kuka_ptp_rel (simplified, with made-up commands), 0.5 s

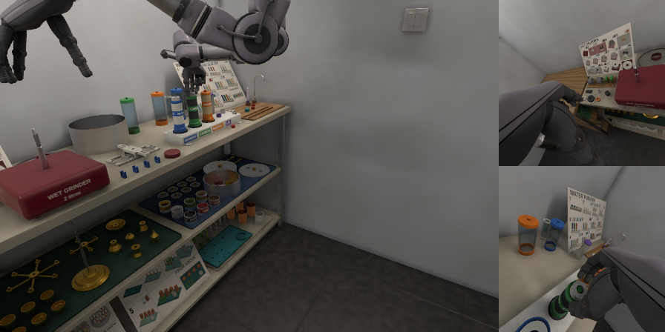R joints -8 0 98 -37 -98 112, 324 -383 1005, 11 -4 -99, -38 -93 0, 44, tips 15 18 124, 23 76 125, 5 77 125, -11 40 65, -27 38 59. L joints 19 3 107 3 -89 1, 553 285 1184, 0 0 -100, -100 0 0, 96, tips 15 12 123, 26 -105 124, 5 -106 125, -16 -106 122, -40 -102 103. Torso joints 716. Base. Camera 301 899 1252, -15 -89 -42, -98 17 -3

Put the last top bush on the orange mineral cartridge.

R: PTP_REL {A1 -6.96, A2 12.29, A3 10.43, A4 12.08, A5 -5.09, A6 -0.67}
R: GRIP(45.6)
R: SET_thumb({thumb_x 0.0, thumb_y -1.1, thumb_z 0.0})
R: SET_index({index_x -0.2, index_y 0.9, index_z 0.0})
R: SET_middle({middle_x 0.0, middle_y 1.1, middle_z 1.0})
L: PTP_REL {A1 0.00, A2 0.07, A3 0.03, A4 0.05, A5 -0.03, A6 0.01}
